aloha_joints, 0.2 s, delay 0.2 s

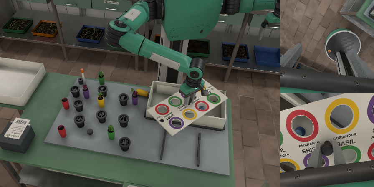R joints 105 31 -110 97 -78 77 38, 598 -129 153, 0 0 -100, 42 -91 0, 23. L joints 108 71 -76 127 -66 110 -119, 398 332 338, 0 0 -100, 0 -100 0, 110. Torso joints 659. Base. Camera 1403 -512 1110, -68 12 -73, 17 99 1
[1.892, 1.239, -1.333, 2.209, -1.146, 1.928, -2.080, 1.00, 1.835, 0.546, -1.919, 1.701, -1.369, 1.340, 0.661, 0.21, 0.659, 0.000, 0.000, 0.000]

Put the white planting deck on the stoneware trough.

[1.892, 1.239, -1.333, 2.210, -1.146, 1.928, -2.080, 1.00, 1.856, 0.555, -1.933, 1.777, -1.369, 1.323, 1.029, 0.00, 0.659, 0.000, 0.000, 0.000]
